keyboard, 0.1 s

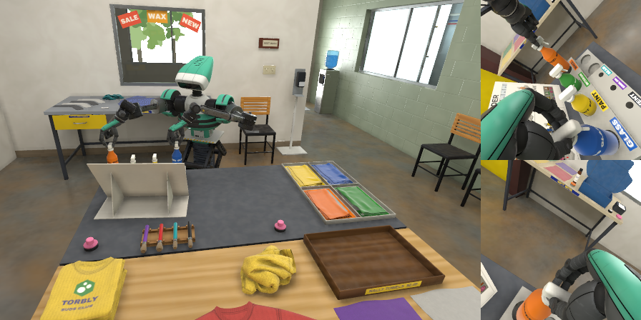R -662 555 1370, 3 99 -16, -97 -1 -26, 12, tips 16 34 123, 23 62 125, 7 61 124, -10 43 56, -22 42 51. L -327 559 1425, 2 99 -15, 98 1 20, 12, tips 15 -34 123, 23 -61 124, 8 -61 124, -10 -43 56, -22 -42 51. Base. Camera 806, 2 41 91, 100 -4 0

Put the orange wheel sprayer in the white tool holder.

R> d1 f1 s2 e1 x12 L> a3 f2 s1 e1 x12
